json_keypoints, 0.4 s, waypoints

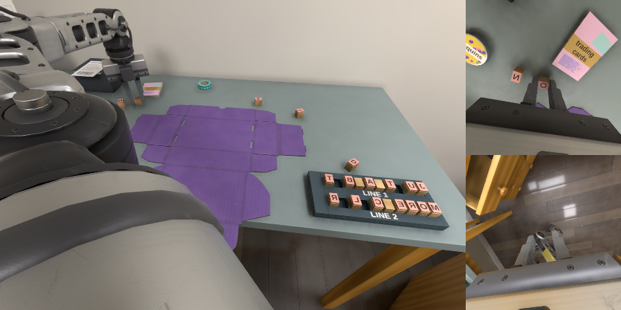R 271 -370 113, 0 0 -100, -68 -74 0, 34. L 193 735 24, 0 0 -100, 98 -20 0, 21. Base. Head 54 46. Camera 87 65 385, 41 57 -72, 81 -58 0
{"right": {"points": [270.8, -369.7, 232.6, 288.8, -350.1, 112.5, 252.3, -389.7, 112.7]}, "left": {"points": [193.4, 735.0, 144.4, 213.0, 730.9, 24.3, 173.0, 739.1, 24.4]}, "base": [0.0, 0.0, 0.000], "head": [0.947, 0.799]}

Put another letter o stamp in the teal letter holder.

{"left": {"points": [192.9, 735.6, 159.3, 202.6, 733.4, 39.3, 183.0, 737.4, 39.3]}, "base": [0.2, -0.1, 0.000]}
